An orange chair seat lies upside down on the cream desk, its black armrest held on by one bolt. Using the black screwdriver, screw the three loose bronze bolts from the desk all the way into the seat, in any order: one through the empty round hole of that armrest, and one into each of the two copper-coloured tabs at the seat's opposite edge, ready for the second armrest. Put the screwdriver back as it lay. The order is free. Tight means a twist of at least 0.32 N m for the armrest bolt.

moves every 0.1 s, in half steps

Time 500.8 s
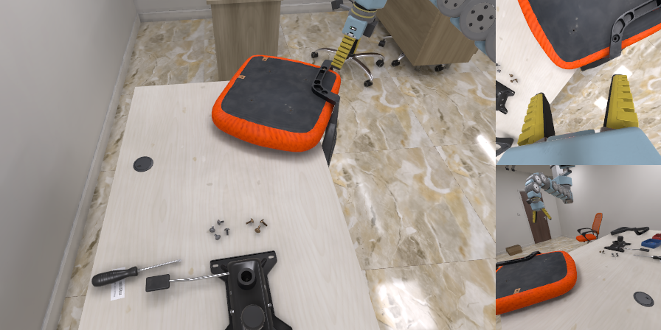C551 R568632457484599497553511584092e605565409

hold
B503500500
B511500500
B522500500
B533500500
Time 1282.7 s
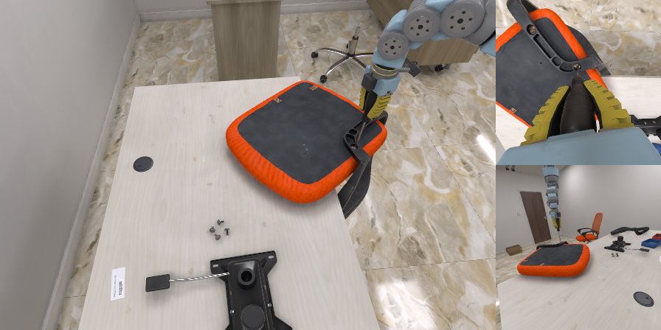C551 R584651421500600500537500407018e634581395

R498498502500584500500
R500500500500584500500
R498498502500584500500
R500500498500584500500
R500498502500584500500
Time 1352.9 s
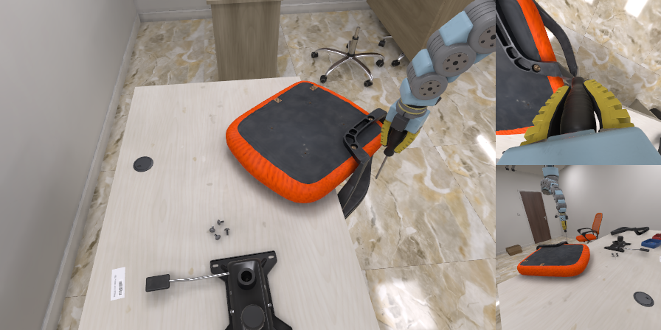C551 R597662395501600499570499429018e636554391

R500580498
R502578500
R500568502
R500560504
R499556508
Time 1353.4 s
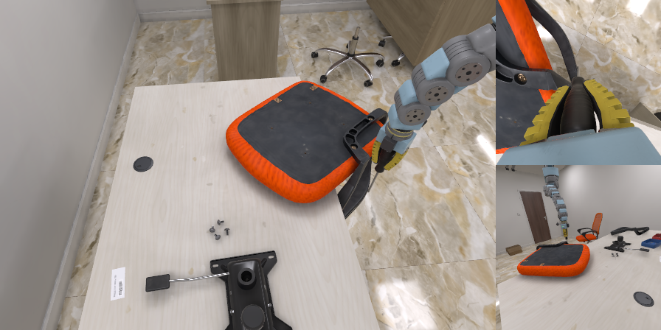C551 R597681396501600499570499429018e634572392

R503558506
R501554508
R501548508
R503528506
R504510502
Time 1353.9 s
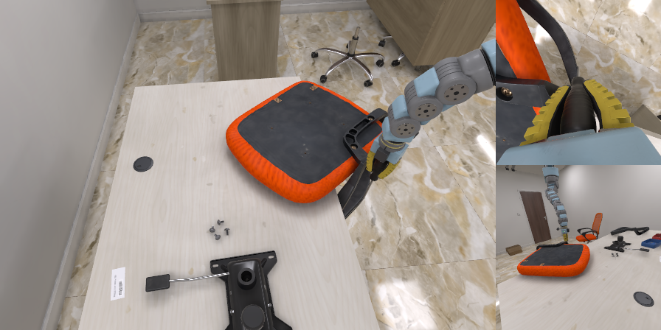C551 R597692398500600500570500429018e636587391

hold
hold
hold
R500502500
R500508502
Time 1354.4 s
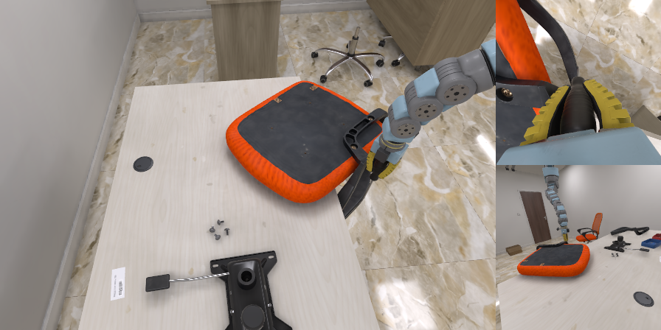C551 R597693398500600500570500429018e636587391

R500516504
R498518504
R497514506
hold
R500502502
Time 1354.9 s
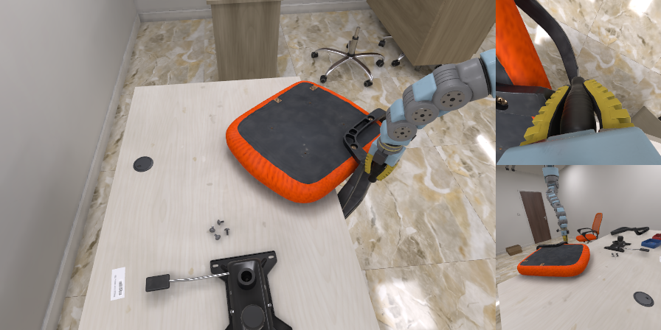C551 R597696399500600500570500429018e638593390

hold
hold
hold
R498498502
R499498506
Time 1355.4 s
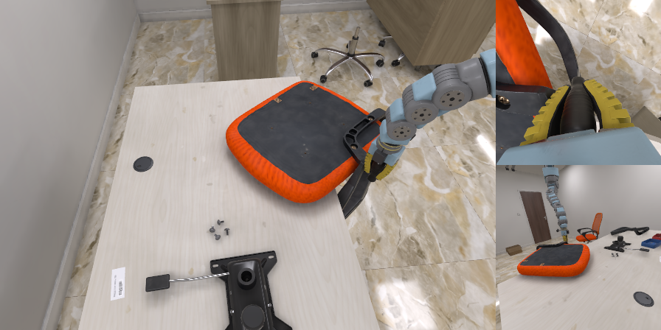C551 R597696399500600500570500429018e638593390

R497500506
R497500506
R497498506
R497498508
R495498511
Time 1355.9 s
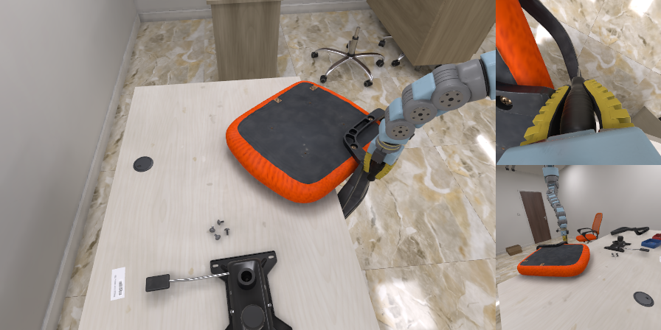C551 R596697400500600500571500429018e638594390

R500498502
hold
R498498502
hold
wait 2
R498498504
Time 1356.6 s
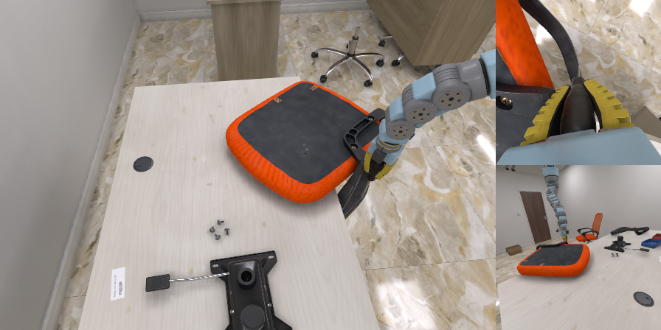C551 R596696400500600500571500429018e638594390

R497498506
R497498508
hold
R497498508
hold
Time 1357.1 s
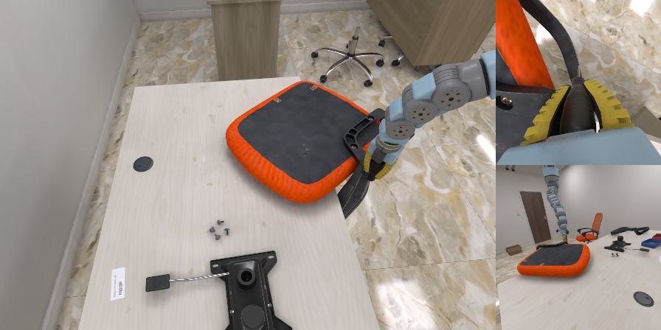C551 R596697400500600500571500429018e639594390

hold
R495496511
R495496513
R494498515
hold
R494496515
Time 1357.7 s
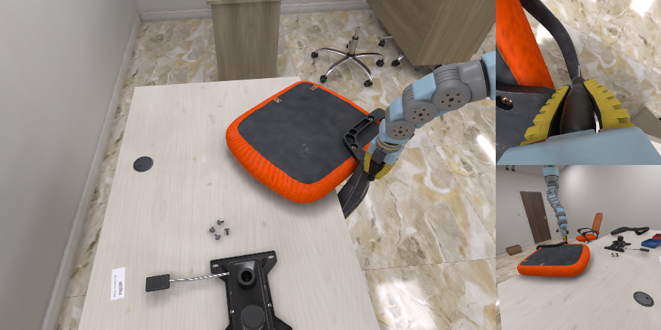C551 R596697401500600500571500429018e639595390

hold
hold
R494496517
R494496519
R494496521
hold
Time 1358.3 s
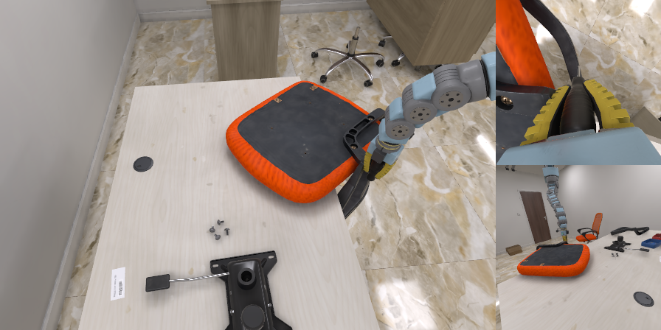C551 R596697401500600500571500430018e639595390

R494496521
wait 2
R495496523
R495496525
R495496525
R497496523
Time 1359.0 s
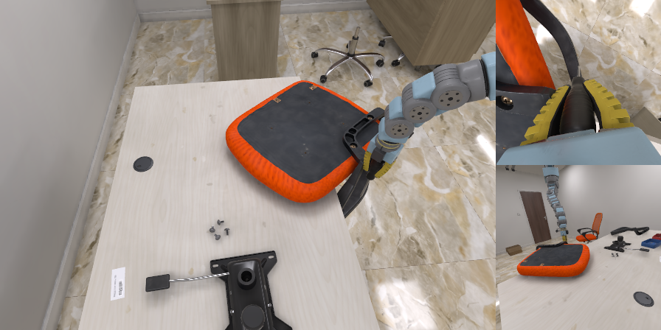C551 R596697402500600500571500430018e639595391

hold
hold
hold
R496498521
hold
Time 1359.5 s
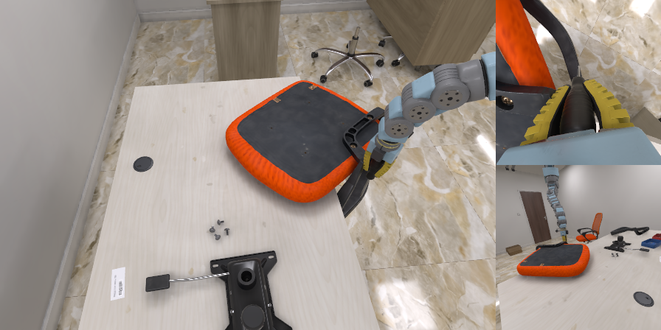C551 R596697402500600500571500430018e639595391

R497496523
R497496523500504500500
hold
hold
R496498519
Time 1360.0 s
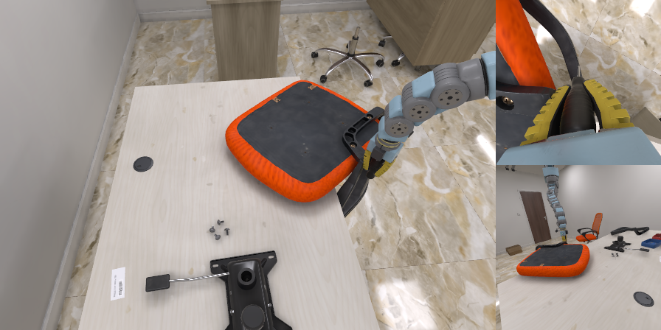C551 R596696403500600500571500430018e639595391

hold
hold
hold
R494498519
R492498519
hold
